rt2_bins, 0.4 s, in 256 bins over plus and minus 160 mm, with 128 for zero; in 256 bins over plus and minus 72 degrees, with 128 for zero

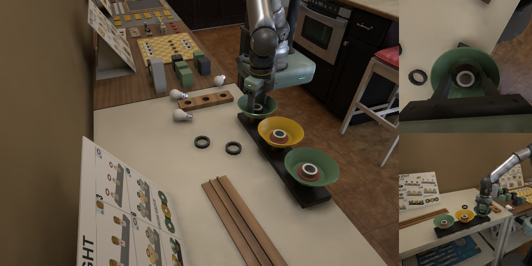R 403 -263 902, 1 1 -100, -48 88 0, 59. Base. Camera 1055 -657 1424, -73 21 -65, 30 95 -3

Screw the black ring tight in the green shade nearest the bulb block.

0 128 128 128 127 128 211 117 128 128 128
